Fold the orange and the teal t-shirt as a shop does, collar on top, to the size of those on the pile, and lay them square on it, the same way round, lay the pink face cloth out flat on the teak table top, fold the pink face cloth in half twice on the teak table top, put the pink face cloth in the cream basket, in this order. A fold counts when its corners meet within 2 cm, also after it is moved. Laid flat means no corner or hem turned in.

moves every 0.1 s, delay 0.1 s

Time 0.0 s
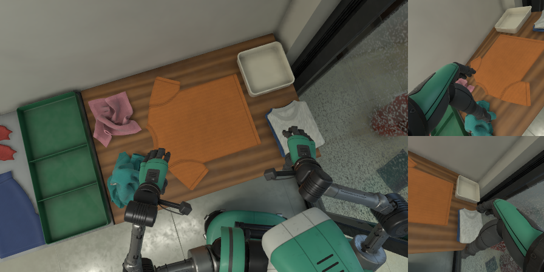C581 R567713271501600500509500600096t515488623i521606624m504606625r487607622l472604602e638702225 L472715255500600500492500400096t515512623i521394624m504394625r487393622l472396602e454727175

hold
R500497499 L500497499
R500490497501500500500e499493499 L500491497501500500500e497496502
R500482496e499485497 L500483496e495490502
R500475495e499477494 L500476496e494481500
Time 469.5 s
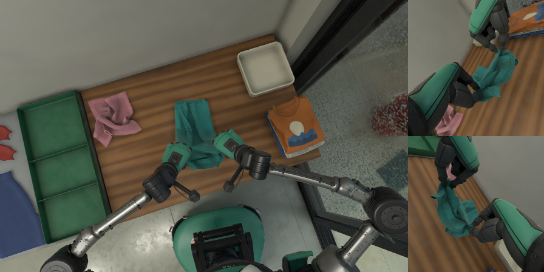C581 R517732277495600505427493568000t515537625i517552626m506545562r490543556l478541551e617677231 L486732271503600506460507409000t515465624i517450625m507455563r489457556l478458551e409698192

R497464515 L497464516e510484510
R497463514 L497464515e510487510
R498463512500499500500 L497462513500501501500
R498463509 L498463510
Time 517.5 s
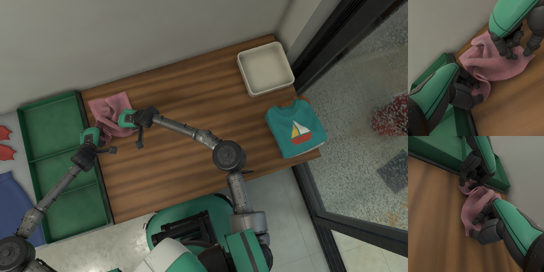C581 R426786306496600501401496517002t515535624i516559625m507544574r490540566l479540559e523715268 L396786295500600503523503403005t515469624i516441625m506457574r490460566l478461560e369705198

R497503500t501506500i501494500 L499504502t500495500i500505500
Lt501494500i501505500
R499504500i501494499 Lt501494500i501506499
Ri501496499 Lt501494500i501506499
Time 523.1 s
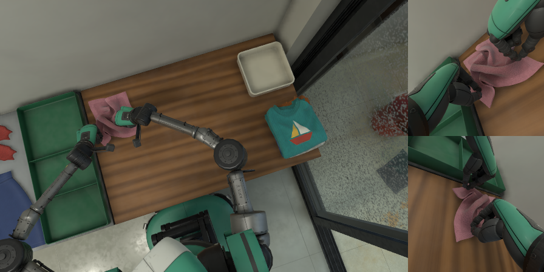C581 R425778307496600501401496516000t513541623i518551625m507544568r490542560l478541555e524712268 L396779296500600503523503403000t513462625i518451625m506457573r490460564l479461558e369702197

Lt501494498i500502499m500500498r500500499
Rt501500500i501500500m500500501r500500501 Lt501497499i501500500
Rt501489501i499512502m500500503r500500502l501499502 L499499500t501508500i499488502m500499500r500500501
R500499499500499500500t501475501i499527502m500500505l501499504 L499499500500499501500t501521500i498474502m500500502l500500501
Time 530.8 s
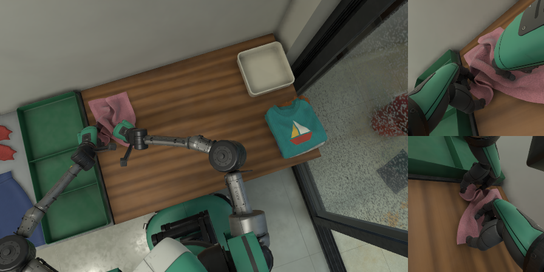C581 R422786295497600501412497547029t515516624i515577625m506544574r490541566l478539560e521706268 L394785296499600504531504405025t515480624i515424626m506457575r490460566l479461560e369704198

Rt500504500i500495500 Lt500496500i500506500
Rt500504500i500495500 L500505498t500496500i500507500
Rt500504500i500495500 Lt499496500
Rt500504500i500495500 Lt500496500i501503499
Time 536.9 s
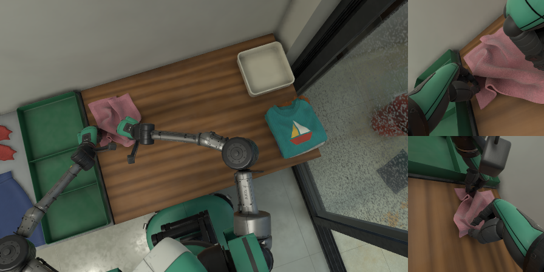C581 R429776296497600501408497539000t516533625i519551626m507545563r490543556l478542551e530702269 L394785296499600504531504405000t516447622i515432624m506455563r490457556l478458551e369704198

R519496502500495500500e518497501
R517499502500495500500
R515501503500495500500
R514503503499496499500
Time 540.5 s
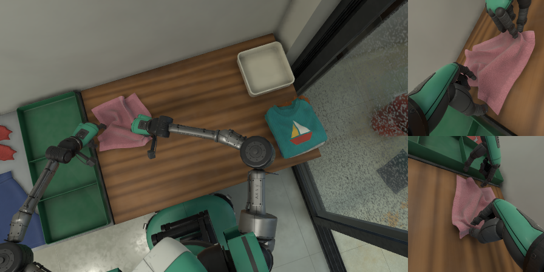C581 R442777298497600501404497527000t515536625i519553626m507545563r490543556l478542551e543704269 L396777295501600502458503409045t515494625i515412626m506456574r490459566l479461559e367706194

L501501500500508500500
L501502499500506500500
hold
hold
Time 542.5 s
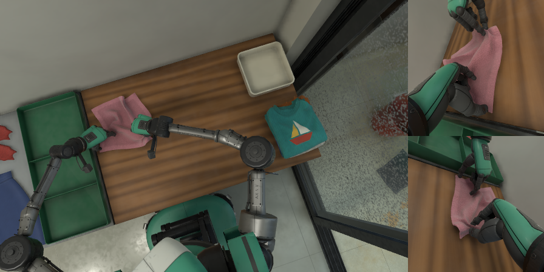C581 R442777298497600501404497527000t515536625i519553626m507545563r490543556l478542551e543704269 L400786291501600501430501429045t515494625i515412626m506456574r490459566l479461559e369714197

Lt500491500i500509500m500500497r500500497l500500497
Lt500490500i500510500l501500497
Lt500491500m500500497r500500497
Lt500493499i500505499m500500497r500500497l501499498
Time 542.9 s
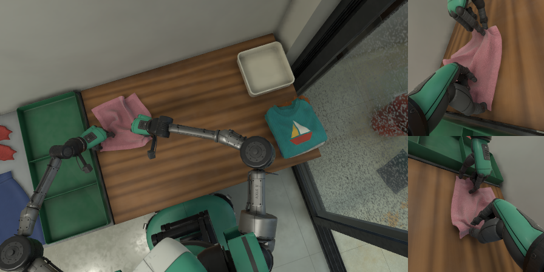C581 R442777298497600501404497527000t515536625i519553626m507545563r490543556l478542551e543704269 L400786291501600501430501429035t515488625i515420626m506456571r490460563l479461557e369714197

Lm500500497l500500498
Lt500496500i500504500m500500497r500499497l500500498
Li500503500r500499499l500500499
L500501500t501492499i501508499
L501501501t501489499i501510499m500500498r500499498l500499499
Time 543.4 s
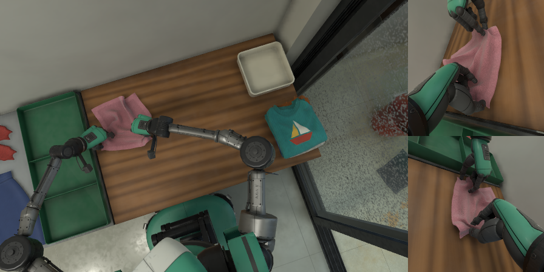C581 R442777298497600501404497527000t515536625i519553626m507545563r490543556l478542551e543704269 L400786291501600501430501429029t515484624i515423625m506456567r490459560l479460554e369714197

L502501502t501490499i501509499m500500497l500499498
L502501502t500492499i500508499r500499497
L502501502t500494499i500507499m500499498l500499498
L502501502t500495499r499499498
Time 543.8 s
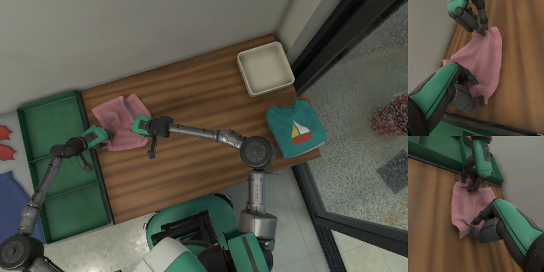C581 R442777298497600501404497527000t515536625i519553626m507545563r490543556l478542551e543704269 L401786292501600501430501429014t515473623i516433624m506456564r490458558l478459552e369714197

L502501503t500498500i500503500m500499499
L502500502t500501501i500501500r499500500
L502500502i500499501m500501502r500501502l501501501
L502501502m500501504r500501503l501501503
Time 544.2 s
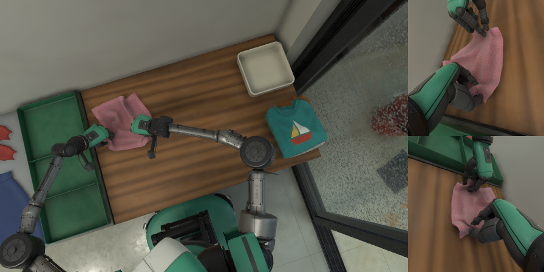C581 R442777298497600501404497527000t515536625i519553626m507545563r490543556l478542551e543704269 L402786293501600501430501429009t515470623i516437624m506455563r490457556l478458551e370714198

L502501503t500501501i499499501m500501504r500501503
L503501502m500500504r500501503l500501503
L502501502m500500503r500501503l500501503
Lt500499500m500500503
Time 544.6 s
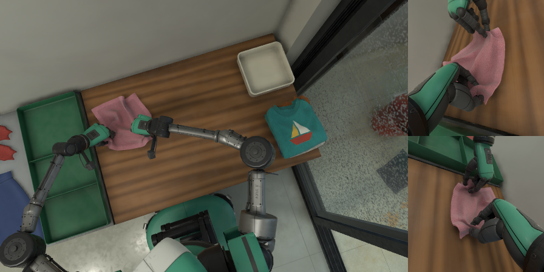C581 R442777298497600501404497527000t515536625i519553626m507545563r490543556l478542551e543704269 L403786293501600501430501429011t515472624i516436625m506456567r490459560l479460554e370714199

Lm500500503r500500502l501500502
Lr500500502
Lm500500502
Ll500500501
Lr500500501
L501501500t500496499i500502499
L502501501t501492498i501507498m500500499r500500499l501500499
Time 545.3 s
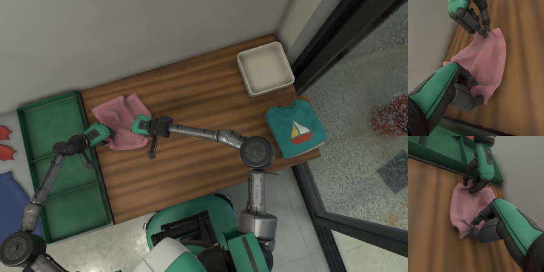C581 R442777298497600501404497527000t515536625i519553626m507545563r490543556l478542551e543704269 L403786294501600501430501429011t515472624i515436625m506457572r490459564l478460558e370714199

L503501502t501487497i502511497m500500497r500500497l501500498
L503501503t501489497i502511497
Lt501492498m500500497r500500497l500500498
L502500502t500493498i500506498m500500497r500500497l500500498
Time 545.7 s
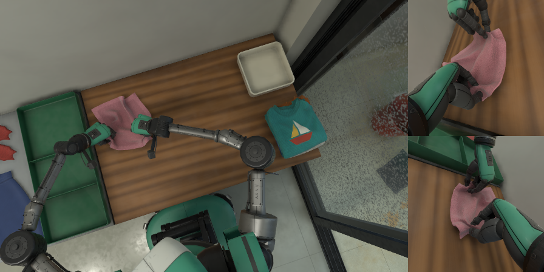C581 R442777298497600501404497527000t515536625i519553626m507545563r490543556l478542551e543704269 L404787295501600501430501429000t516463622i517444623m507457569r490459562l479460556e371714200

L502500502m500500497l500499498
L503500503i501507498m500500497r500499497l501499498
Lt501493498m500500497l500499498
L502500501t501492498r500499498l500499498
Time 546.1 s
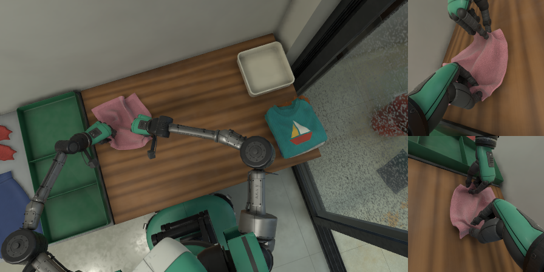C581 R442777298497600501404497527000t515536625i519553626m507545563r490543556l478542551e543704269 L405787295501600501430501429000t516463622i516444623m507456566r490459559l479460554e372714201

Li501508498m500499498r500499498l500499498
hold
Lt500491497m500499499r500499499
Lt501490497i502509497
L500501500
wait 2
R502498500 L501498500
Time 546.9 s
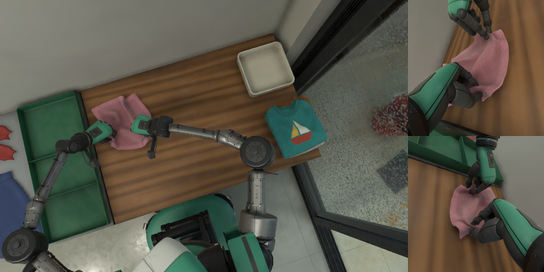C581 R442777298497600501404497527000t515536625i519553626m507545563r490543556l478542551e543704269 L405786296501600501430501429000t516463623i517445624m507455563r490458556l478458551e372714201

R503497501500501500500 L501495500
R505495502 L501491500
R505494503500501500500 L501488500t500490497
R506492503500501500500 L501486501
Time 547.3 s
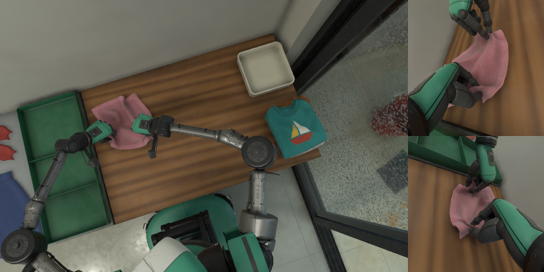C581 R443776299497600501404497528000t515536625i519553626m507545563r490543556l478542551e544703269 L406784296501600501430501429000t516462623i517444624m507455563r490458556l478458551e372714201

R507492504 L502485501i501510497e499490500
R509491504500502499500 L503483501t501489496i501510496
R509490504500502499500 L504482500500499500500
R509488504500502499500 L505481499i501511496
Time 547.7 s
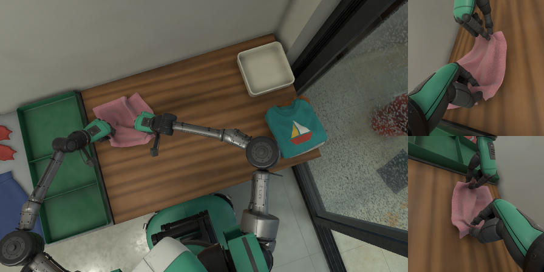C581 R446772300498600501405498530000t515536625i519553626m507545563r490543556l478542551e547702269 L407778296501600501430501429000t516462623i517445624m507455563r490458556l478458551e371710201

R509488505500502499500 L505482498499498501500t500489496
R509487505500503499500e506491498 L507481498
R509488505e506491498 L508481498500498500500
R509488505499502499500 L509481497500499500500
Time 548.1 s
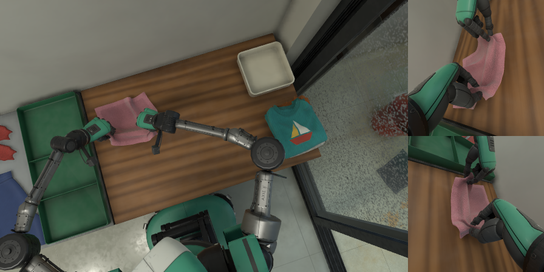C581 R449768302499600501406499533000t515536625i519553626m507545563r490543556l478542551e550699268 L409771296500600500431500427000t515462623i516445624m507455563r490458556l478458551e371706200

R509489504499502499500 L509483496500499500500
R508488505 L508484497500499500500
R507489504500502500500 L508486497499499500500
R506491503 L507488497499499500500
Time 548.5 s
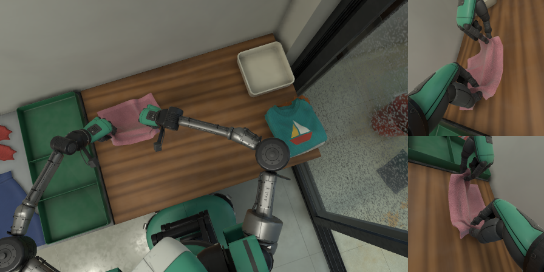C581 R453763304499600500406499535000t515536625i519553626m507545563r490543556l478542551e553697267 L413764294500600501433501426000t515462623i516445624m507455563r490458556l478458551e370703199

R505492502500502499500 L506490497
R503495502 L503494498
hold
hold
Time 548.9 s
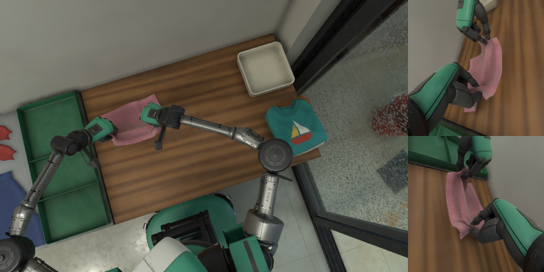C581 R454760305500600500407500537000t515536625i519553626m507545563r490543556l478542551e554696267 L415761294500600500433500426000t515462623i516445624m507455563r490458556l478458551e370701199

R501500500
hold
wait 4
R502495505 L502494505e503494503
R503490510 L503489509
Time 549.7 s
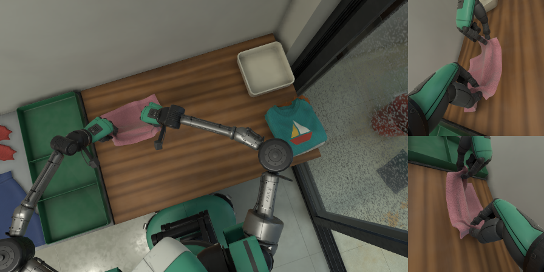C581 R454761305500600500407500537000t515536625i519553626m507545563r490543556l478542551e554696267 L415761294500600500433500426000t515462623i516445624m507455563r490458556l478458551e370701199

R505486514 L505485513
R505486515 L506486512
R506484515 L507484512
R507485514 L507484512
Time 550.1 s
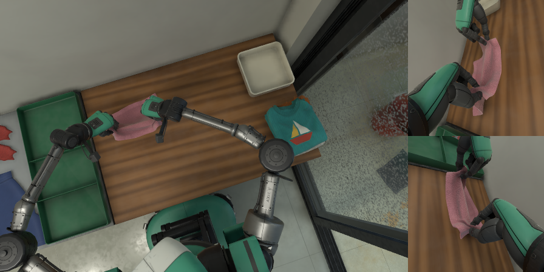C581 R456755311500600500407500537000t515536625i519553626m507545563r490543556l478542551e554695267 L417755298500600500433500426000t515462623i516445624m507455563r490458556l478458551e373699202

R509485513 L509485511
R510486512 L510486510
R511487511 L512488508
R511490509 L512490507
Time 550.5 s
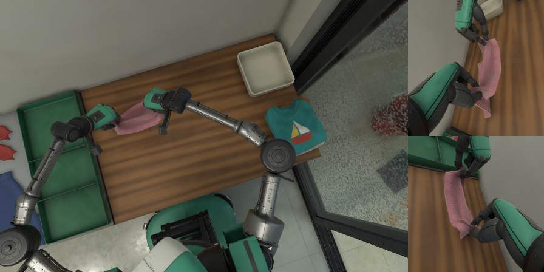C581 R460749316500600500407500537000t515536625i519553626m507545563r490543556l478542551e555695266 L421750303500600500433500426000t515462623i516445624m507455563r490458556l478458551e376697207

R513493508e506497498 L513493506
R514495506e509498497 L514495504
R517498502e513499496 L518499499e505493504
R520502496e517501495 L520502494
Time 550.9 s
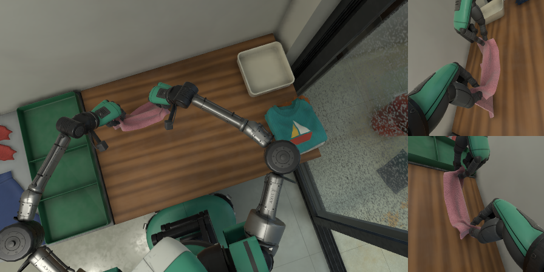C581 R465747319500600500407500537000t515536625i519553626m507545563r490543556l478542551e557694266 L426747305500600500433500425000t515462623i516445624m507455563r490458556l478458551e379696210

R521505490e521501493 L521505488
R520507486e522502492 L518507484
R514509484e520503492 L512510482
R509511483e516502493 L508512481
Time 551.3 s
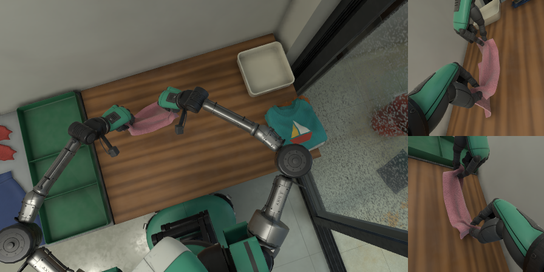C581 R473749315500600500407500537000t515536625i519553626m507545563r490543556l478542551e565695263 L434749300500600500433500426000t515462623i516444624m507455563r490458556l478458551e379693209

R506516482e512504495 L505517481
R506519482e511503495 L505520482
R507523482 L505523482
R507524483 L506523482
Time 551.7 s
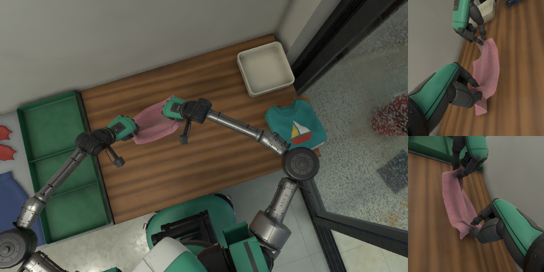C581 R475756308500600500407500537000t515536625i519553626m507545563r490543556l478542551e571696261 L436757293500600500433500425000t515462623i516444624m507455563r490458556l478458551e376694206

R507525483 L506524481
R506524483 L505523482
R505522483 L505522483
R505520484 L505520484
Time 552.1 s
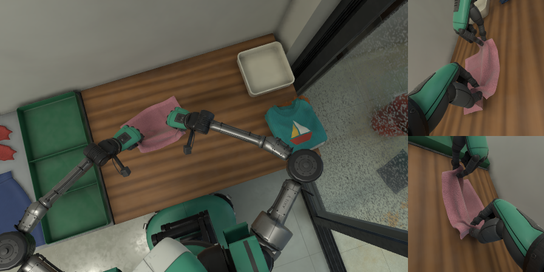C581 R478766301500600500407500537000t515536625i519553626m507545563r490543556l478542551e575699259 L439766286500600500433500426000t515462623i516444624m507455563r490458556l478458551e374696204

R506518485 L505518484
R506516485500500501500 L504517485
R505515486e507502496 L504516486
R505515487 L504514487e498501498
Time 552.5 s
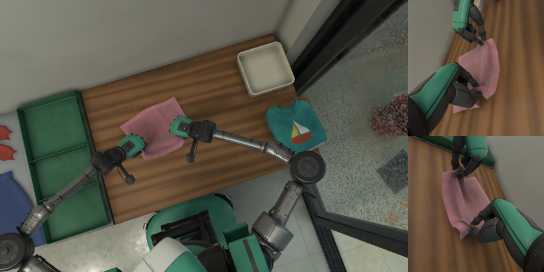C581 R480773295499600500407499537000t515536625i519553626m507545563r490543556l478542551e578702257 L441773280500600500433500426000t515462623i516444624m507455563r490458556l478458551e373697202

R504513488 L504513487e499501499
R504512489 L503512488e499499498
R504511490501500500500 L503511489
R504510490 L503510490500500499500
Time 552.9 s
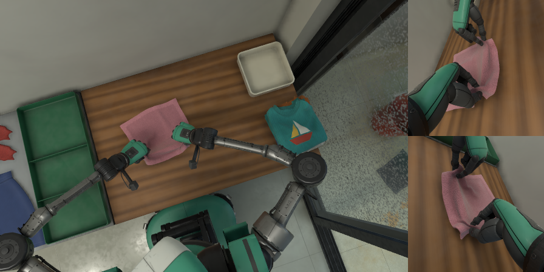C581 R481778290499600500407499537000t515536625i519553626m507545563r490543556l478542551e580703256 L442779275500600500433500426000t515462623i516444624m507455563r490458556l478458551e372698201

R504510491 L503510491
R503508493500500501500 L502508493
L501505496
hold
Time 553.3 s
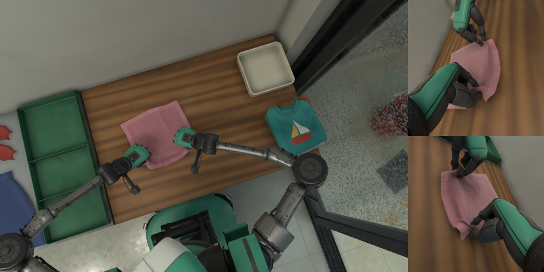C581 R482782287498600501407498537000t515536625i519553626m507545563r490543556l478542551e581704255 L443783272501600500433501426000t515462623i516444624m507455563r490458556l478458551e371699201

R500500500
hold
hold
R501501499 L500501499500499500500
R501502498 L500502498
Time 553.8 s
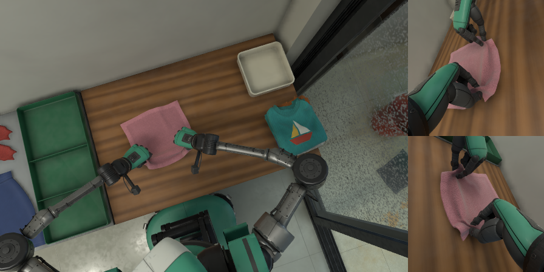C581 R482782287498600501407498537000t515536625i519553626m507545563r490543556l478542551e581704255 L443783272501600500433501425000t515462623i516444624m507455563r490458556l478458551e371700201

R502504497 L501504497500498500500
R501504497 L501505497500498501500
R501505497 L501506497500498501500
R501505498 L501506497500498500500
